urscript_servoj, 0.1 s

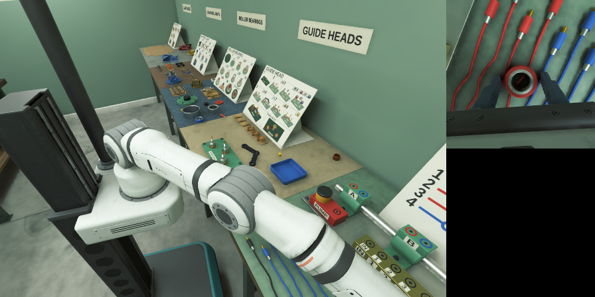R joints 54 79 33 1 49 -4, 557 -669 19, 22 -26 -94, -77 -63 0, 62. Torso joints 568. Base. Camera 222 -574 637, 15 79 -59, 97 -23 -6
servoj([0.9367, 1.3709, 0.5764, 0.0223, 0.8466, -0.0637])
rq_move(111)
set_torso([0.568])
set_base([0.000, 0.000, 0.0000])

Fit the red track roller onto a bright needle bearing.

servoj([0.9366, 1.3718, 0.5738, 0.0221, 0.8489, -0.0635])
rq_move(167)
